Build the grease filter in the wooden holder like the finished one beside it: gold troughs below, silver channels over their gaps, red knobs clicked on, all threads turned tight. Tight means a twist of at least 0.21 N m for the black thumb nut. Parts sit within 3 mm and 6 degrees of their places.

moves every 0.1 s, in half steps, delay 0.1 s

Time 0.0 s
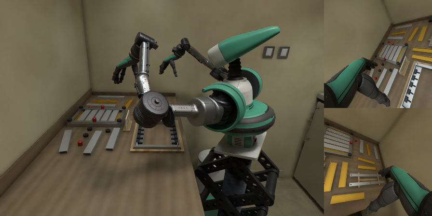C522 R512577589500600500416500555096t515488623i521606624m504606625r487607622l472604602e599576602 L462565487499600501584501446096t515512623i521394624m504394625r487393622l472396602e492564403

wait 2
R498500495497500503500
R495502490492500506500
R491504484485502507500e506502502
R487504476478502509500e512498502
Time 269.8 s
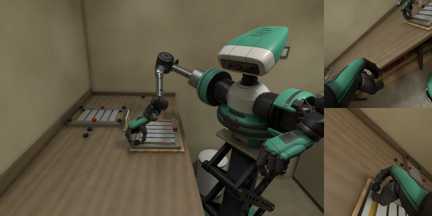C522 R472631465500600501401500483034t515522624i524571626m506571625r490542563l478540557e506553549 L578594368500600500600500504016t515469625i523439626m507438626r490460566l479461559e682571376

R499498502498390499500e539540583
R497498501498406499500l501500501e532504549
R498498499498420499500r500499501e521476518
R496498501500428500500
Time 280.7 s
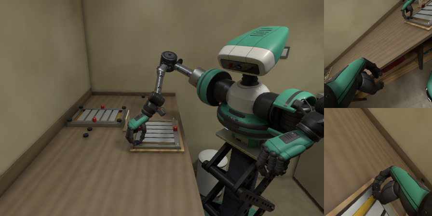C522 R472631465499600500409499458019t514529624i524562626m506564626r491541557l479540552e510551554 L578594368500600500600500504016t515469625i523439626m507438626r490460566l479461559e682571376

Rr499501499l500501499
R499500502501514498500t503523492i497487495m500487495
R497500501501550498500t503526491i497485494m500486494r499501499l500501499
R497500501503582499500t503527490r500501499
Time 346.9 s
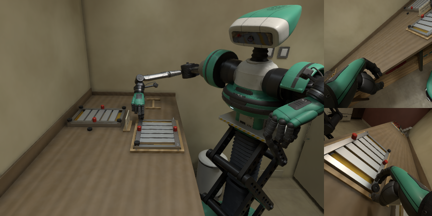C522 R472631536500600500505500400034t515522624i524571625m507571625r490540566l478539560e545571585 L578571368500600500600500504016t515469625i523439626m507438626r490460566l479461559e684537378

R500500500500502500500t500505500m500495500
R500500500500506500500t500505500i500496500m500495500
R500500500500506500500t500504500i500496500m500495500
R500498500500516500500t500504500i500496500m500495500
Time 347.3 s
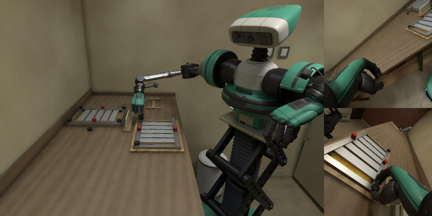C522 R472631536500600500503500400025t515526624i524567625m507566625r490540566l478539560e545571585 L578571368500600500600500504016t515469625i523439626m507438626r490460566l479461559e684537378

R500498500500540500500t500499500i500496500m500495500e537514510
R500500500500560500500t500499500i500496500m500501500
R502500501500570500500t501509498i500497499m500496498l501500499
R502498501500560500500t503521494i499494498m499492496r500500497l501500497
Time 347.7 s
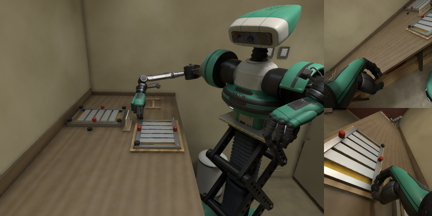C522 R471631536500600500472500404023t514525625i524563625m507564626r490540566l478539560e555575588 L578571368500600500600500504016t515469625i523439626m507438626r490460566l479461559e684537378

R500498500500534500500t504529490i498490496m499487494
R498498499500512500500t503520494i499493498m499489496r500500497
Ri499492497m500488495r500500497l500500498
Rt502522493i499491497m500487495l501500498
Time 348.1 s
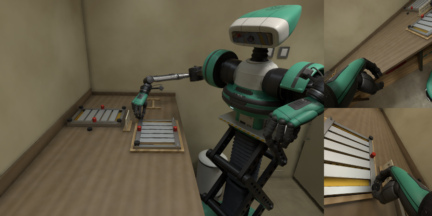C522 R472631536500600500452500412019t515529624i524563625m506564625r490540563l479539557e558576588 L578571368500600500600500504016t515469625i523439626m507438626r490460566l479461559e684537378

R500498500500514500500t502526490i498489496m499486494r500500497l501501498
R500498500500550500500t501521494i498492498m499489496r500500497l500501498e534522499
R501498498500582500500t501519494i498493498l500500498
R499498497500596500500t502520493r500501497l500500498
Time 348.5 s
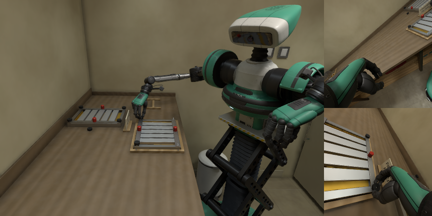C522 R472631536500600500434501425019t515530624i524563625m506564625r490540559l479540554e564579588 L578571368500600500600500504016t515469625i523438626m507438626r490460566l479461559e684538378

R498498499497584501500t502523492i499490497m499487495l500501498
R496498499497548501500t503526490i498489496m499485493l500501498
Rr499501499
R498498499500502500500r499501499l500501499
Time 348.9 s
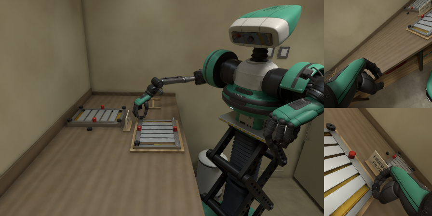C522 R472631535500600499407500463018t515529624i523562625m506564625r490541557l479541552e567582588 L578571368500600500600500504016t515469625i523439626m507438626r490460566l479461559e684538378

Rt503527489
Rr500502499
R500498500501514498500
R498498499501550498500
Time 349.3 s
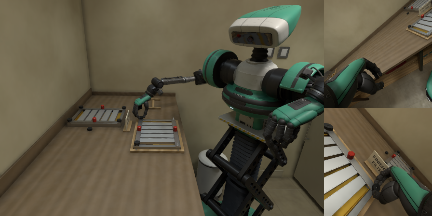C522 R472631535500600500406500467018t515530624i523562625m506564625r490543556l478542551e567582587 L578571368500600500600500504016t515469625i523439626m507438626r490460566l479461559e684538378

R498498499501582498500t503525491m500486494
R498498499500596500500t502520494i499492498m500489496
R498498499500584500500t502523492i499491497m500487494
R498498499500548500500t503526491i499490497m500486494
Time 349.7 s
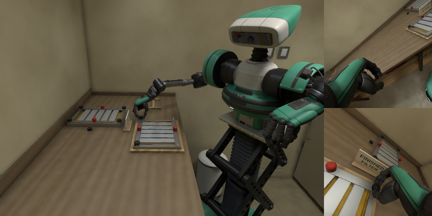C522 R471631535500600500404500530018t514529624i523562625m506564625r490543556l478542551e561587584 L578571368500600500600500504016t515469625i523439626m507438626r490460566l479461559e684538378

R500498500500518500500t503528489i499489496m499485493
Ri499490496
R500498500t504526491i498491497m499486494
R500498500501512498500t503519494i499494498m500489495
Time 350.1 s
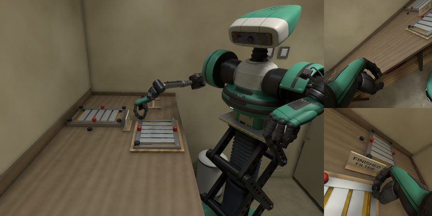C522 R471631535500600500406500533018t514529624i523561625m506564625r490543556l478542551e560588583 L578571368500600500600500504016t515469625i523439626m507438626r490460566l479461559e684537378

R498498499501548498500
R498500499501582498500i499494498
R497500501500598500500t503521493i498493498m500488495
R497500501500584500500t504524492i498492497m500487494
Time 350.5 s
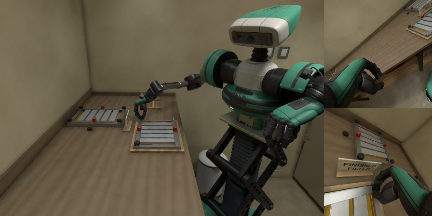C522 R471631535500600500431500573019t514529624i524562625m506564625r490543556l478542551e548590578 L578571368500600500600500504016t515469625i523439626m507438626r490460566l479461559e684537378

R500498500500548500500t504526491i498490497m499485494
Rt505528490
Ri499490496
R500498500501500498500t504521493i499492497m500487495
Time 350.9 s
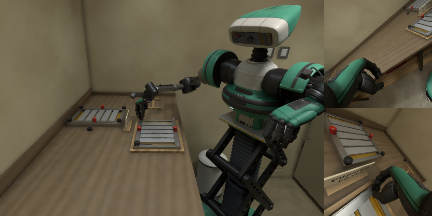C522 R471631535499600500448500585018t514530624i523562625m505564625r490543556l478542551e544592574 L578571368500600500600500504016t515469625i523439626m507438626r490460566l479461559e684537378

Rt503519494i499493498m500489495
hold
hold
R500500500
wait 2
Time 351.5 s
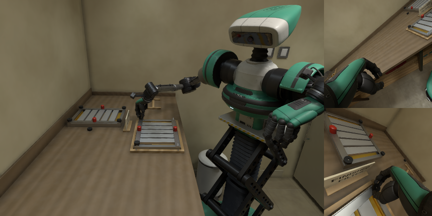C522 R471631535500600500448500585018t514529624i523562625m505564625r490543556l478542551e544592574 L578571368500600500600500504016t515469625i523439626m507438626r490460566l479461559e684537378

R500500500500498500500t502516495i499494498m500491496
R500500500500496500500t501506499i500498500m500496499
R500500500500496500500t500499500i500501500m500501500
R500500500500488500500t500499500i500501500
R502500501498448499500t500499500i500502500m500502500
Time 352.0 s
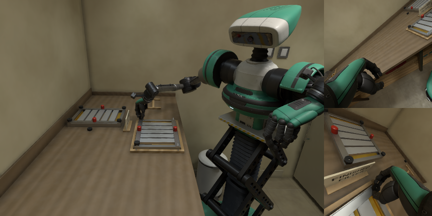C522 R471631535500600500444500583022t514527625i523563625m505565626r490543556l478542551e544592575 L578571368500600500600500504016t515469625i523438626m507438626r490460566l479461559e684537378

R502500501500408500500t500498500i500502500m500502500
R502498501502386501500t500495500i500505500m500505500r500499501l500500501
R502498501501380503500t500494500i500506500m500506500r500498504l501498503
R502498501499380502500t500496500m501504500r500499503l501497504e574472530
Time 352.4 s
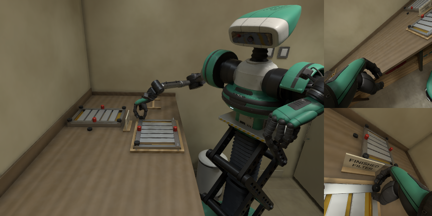C522 R471631535501600500403501525031t515523625i523568625m505570626r490542557l478542552e560587584 L578571368500600500600500504016t515469625i523439626m507438626r490460566l479461559e684538378

R499498502499384502500t500499500i500503500r500499506l500499504
R497496501499390502500l500499502
R497498501499396502500r500500503l500500502
R497498501499400502500r500500502l500500502
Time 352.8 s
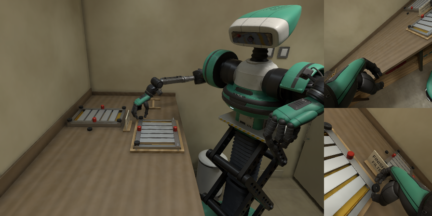C522 R471631535501600501419501441034t515522625i524571625m506572626r490541563l478539556e565579588 L578571368500600500600500504016t515469625i523438626m507438626r490460566l479461559e684537378

R497498501499398502500r500500502l500500503
R498500499497394501500l500500502
R501500498498388499500r500500502
R500498500500396500500l501500501
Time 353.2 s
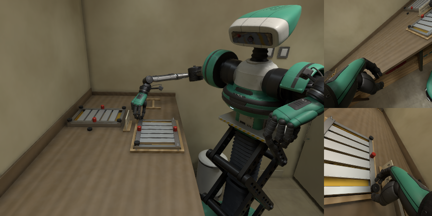C522 R471631535500600500472500404034t515522625i524571625m506572626r490541565l478540558e552575587 L578571368500600500600500504016t515469625i523439626m507438626r490460566l479461559e684537378

R497496501499436502500r500499501
hold
hold
R502500501
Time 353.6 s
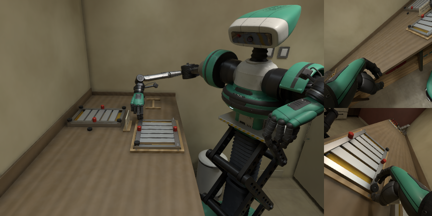C522 R471631535500600500500500400034t515522625i524571625m506572626r490540566l479539559e545572585 L578571368500600500600500504016t515469625i523438626m507438626r490460566l479461559e684537378

hold
hold
R501502498
hold
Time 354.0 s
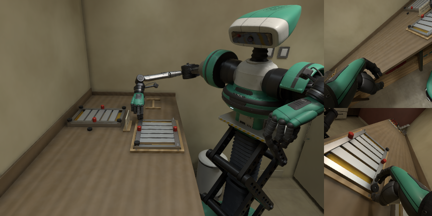C522 R471631535500600500500500400034t515522625i524571625m506572626r490540566l479539559e546572585 L578571368500600500600500504016t515469625i523439626m507438626r490460566l479461559e684537378

hold
hold
R500500500500502500500t500505500i500496500m500495500
R500500500500504500500t500506500i500495500m500494500
R500500500500506500500i500495500
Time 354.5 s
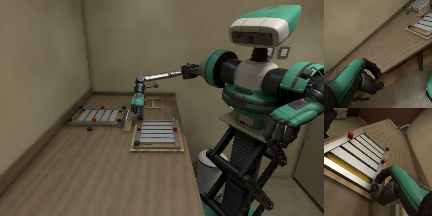C522 R471631535500600500498500400028t515524625i524568625m506568626r490540566l479539559e546572585 L578571368500600500600500504016t515469625i523439626m507438626r490460566l479461559e684537378

R500498500500510500500t501500500i500495500m500494500e505494504
R500498500500530500500i500495500m500494500e525510507
R501500498500554500500i500495500m500494500
R500500500498570499500i500495500m500494500
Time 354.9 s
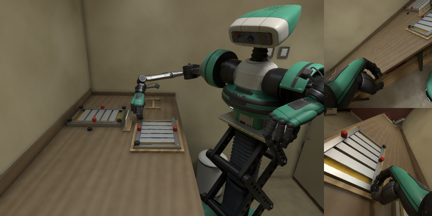C522 R471631535500600500478500403023t515524625i524562626m506562626r490540566l479539559e551574587 L578571368500600500600500504016t515469625i523438626m507438626r490460566l479461559e684537378

R500498500498568499500t500504499i500499500m500499499e553512512
R499498502500544500500t501515497i499496499m499494497r500500499l500500499
Rt502525493i498492497m499489494r500500497l500500497
Rt503530490i498487495m499484492
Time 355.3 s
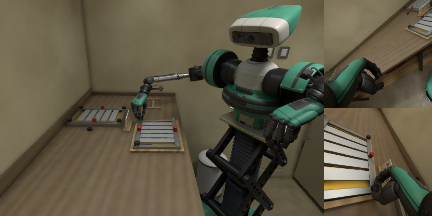C522 R471631535500600500448500415020t515527624i523561626m506562626r490540565l479539558e558576588 L578571368500600500600500504016t515469625i523439626m507438626r490460566l479461559e684537378

Rt503528490r500500497
Rt503529490i498486495m499483492r500500497l501501498
Rl501501498
Rt502526491i498488495m499484493r500500497l501501498
R500498500500504500500t501522493i498490496m500487494r500500497l500500498
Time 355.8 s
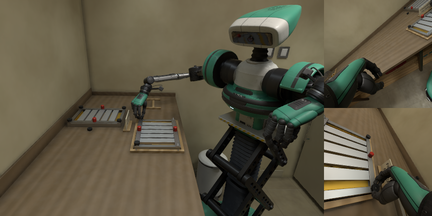C522 R471631535500600500448500415018t515527625i524560625m506561626r490540561l479540555e558576588 L578571368500600500600500504016t515469625i523439626m507438626r490460566l479461559e684537378

R500498500500534500500t501524492m500486494l500500498e524520498
R500500500500572500500r500501497l500500498e544532496
R500500500500594500500l500501498
R500498500498594499500t502525491i498489496m498485493
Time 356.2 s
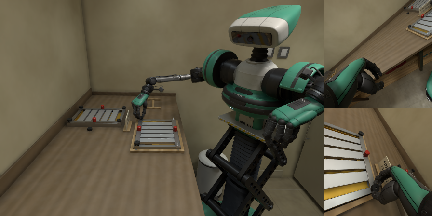C522 R471631535500600500418500443019t514527624i524560625m507562626r490541557l479541552e565580588 L578571368500600500600500504016t515469625i523439626m507438626r490460566l479461559e684537378

R498498499497564501500t503528490i498488496m498483492r499501499
R498498499t504529489i497487495m498482491
Ri497488496r499502499
Rt506529490
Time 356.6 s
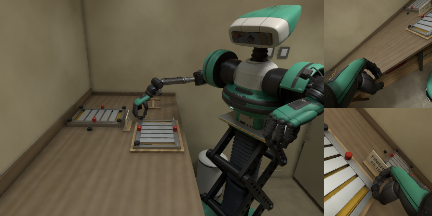C522 R471631535500600499405499468018t513527624i524559625m506561626r490541556l478541551e567583587 L578571368500600500600500504016t515469625i523439626m507438626r490460566l479461559e684537378

R498498499500504500500
R500500500501536498500
R500500500501572498500
R500500500500594500500
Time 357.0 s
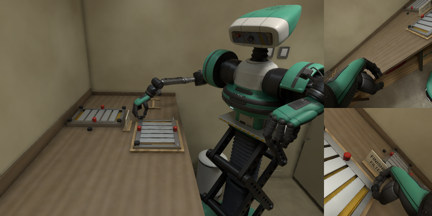C522 R471631535500600500401500484018t513527624i524559625m506561626r490543556l478541551e565585586 L578571368500600500600500504016t515469625i523439626m507438626r490460566l479461559e684537378

R499500502500594500500
R499498502500564500500e458506488
R499498502500528500500t510529489
hold
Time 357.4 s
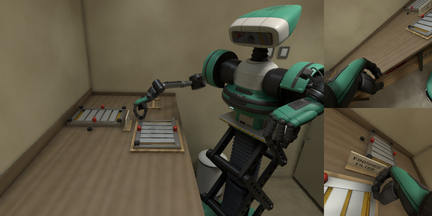C522 R470631535499600500407500536018t510527624i524558625m506561626r490543556l478541551e559588583 L578571368500600500600500504016t515469625i523439626m507438626r490460566l479461559e684537378

hold
R500500500501546498500
R498500499499584497500t512530489i498489495
R498498499500568500500
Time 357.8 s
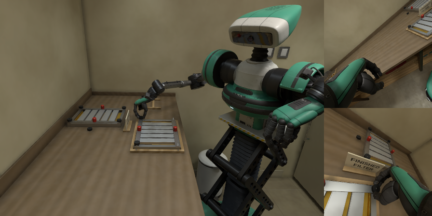C522 R470631535500600500421500561017t509528624i524558625m506562626r490543556l478541551e552589580 L578571368500600500600500504016t515469625i523439626m507438626r490460566l479461559e684537378

R498498499500530500500
Rt516530490m499482491
hold
R500498500501504498500t518530489
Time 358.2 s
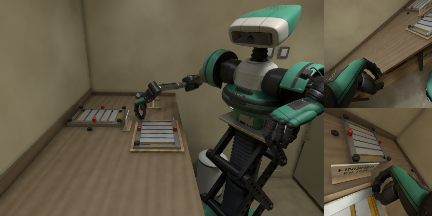C522 R470631535499600500429500571017t508528624i524557624m506561626r490543556l478541551e549590579 L578571368500600500600500504016t515469625i523439626m507438626r490460566l479461559e684537378

R500500500501520498500
R498500499500534500500
R498498499500528500500
Rt519530489i497489496
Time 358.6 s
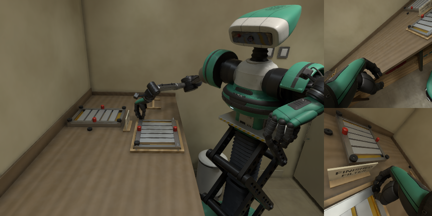C522 R470631535500600500440500580017t508528624i524557624m505561626r490543556l478541551e545591576 L578571368500600500600500504016t515469625i523439626m507438626r490460566l479461559e684537378

hold
hold
Rt511516496i498494498m500490496
Rt499500500i500500499m500499500
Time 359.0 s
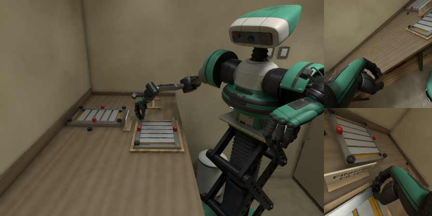C522 R470631535500600501441500581017t510527624i524558625m505562626r490543556l478541551e545591576 L578571368500600500600500504016t515469625i523439626m507438626r490460566l479461559e684537378

Rt499499500i500501500m500501500
Rt500499500i500502500m500501500
R500500500498502499500t501499499i500502500m500502499
Rt501498500i500503500m500502500
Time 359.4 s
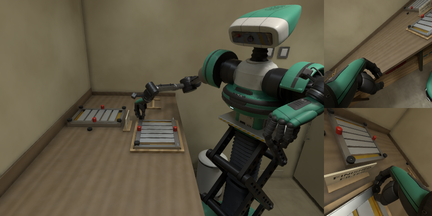C522 R470631535500600500442500581022t507525624i525560625m505564626r490543556l478541551e545591575 L578571368500600500600500504016t515469625i523438626m507438626r490460566l479461559e684537378

Rt504494500i500511500m500509499r500500503l500499502
Rt506493500i500512500m500510499r500499504l500498505
Rt506496500m501507499r500498507l500499504
Rt504500501i499505501
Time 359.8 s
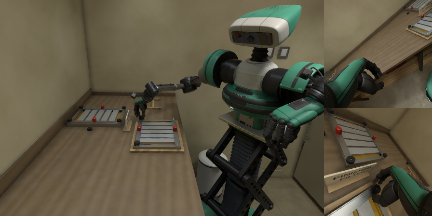C522 R470631535500600500442500582039t513518624i525571625m506573625r490541560l478540555e545592575 L578571368500600500600500504016t515469625i523439626m507438626r490460566l479461559e684537378

Rr500501503l501500502
Rr500500502
Rr500500502l500500502
Rl500500502
R500496500r500500502
R501492498t500500499r500499501
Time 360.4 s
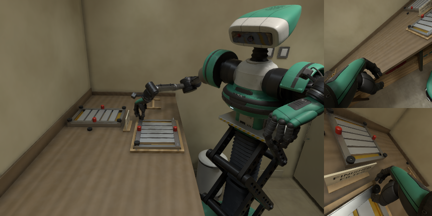C522 R470631535500600500442500582038t515520625i524573626m506573625r490541565l478540558e545592575 L578571368500600500600500504016t515469625i523439626m507438626r490460566l479461559e684537378

R497480497500498500500
R491464497500496500500l501499501
R475446492500490500500e472476501
R457430483500482500500
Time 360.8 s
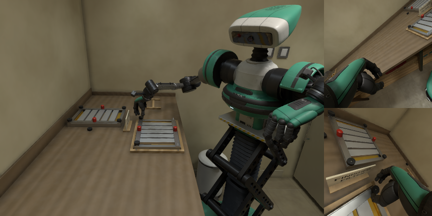C522 R469626535500600500441500580038t515520624i524573626m506573625r490540566l479539559e542589575 L578571368500600500600500504016t515469625i523439626m507438626r490460566l479461559e684537378

R438426477502474501500
R419432470500468500500
R404450465499462502500
R395470462499456502500
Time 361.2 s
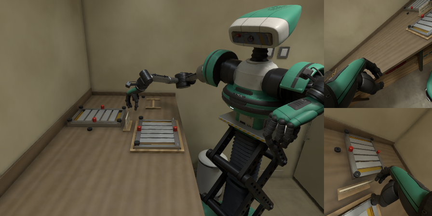C522 R455612530501600500426500567038t515520624i524573626m506573625r490540566l479539560e530582571 L578571368500600500600500504016t515469625i523439626m507438626r490460566l479461559e684537378

R390488458499454502500
R384496456499454502500
R382504455499452502500
R386510456499452502500
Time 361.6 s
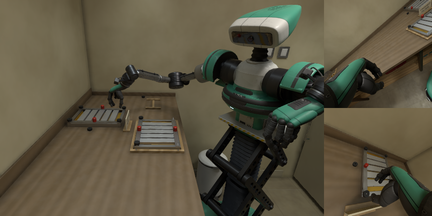C522 R429609520501600500407501537038t515520624i524573626m506573625r490540566l479539560e519583559 L578571368500600500600500504016t515469625i523439626m507438626r490460566l479461559e684537378

R392524457499456504500
R400542459499460504500
R412558466499464504500
R431566472501472504500
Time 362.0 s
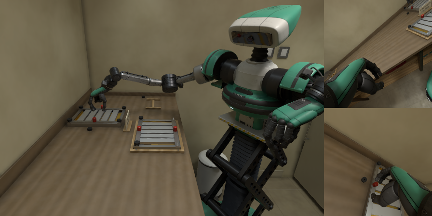C522 R410615513501600500401501511038t515520624i524573626m506573625r490540566l479539560e510581542 L578571368500600500600500504016t515469625i523439626m507438626r490460566l479461559e684537378

R454558480501480504500
R477540488
R489522494499496502500
R496512499
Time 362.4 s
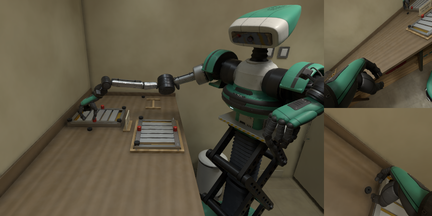C522 R402624510500600500400500499038t515520624i524573626m506573625r490540566l479539560e507580534 L578571368500600500600500504016t515469625i523439626m507438626r490460566l479461559e684537378

R499506497
hold
hold
hold
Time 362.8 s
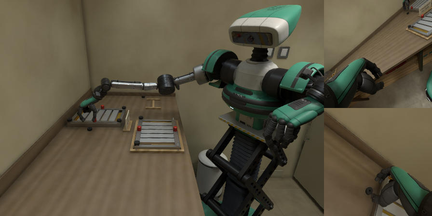C522 R401625510500600500400500499038t515520624i524573626m506573625r490540566l479539560e507580534 L578571368500600500600500504016t515469625i523439626m507438626r490460566l479461559e684537378

hold
hold
R501498503
hold
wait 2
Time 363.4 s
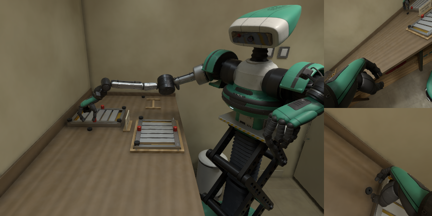C522 R401625510500600500400500499038t515520624i524573626m506573625r490540566l479539560e507580534 L578571368500600500600500504016t515469625i523439626m507438626r490460566l479461559e684537378

R503508499t500499500i500501499m500501500
R503522499
R502538501i500501500
R502548501
R502550501
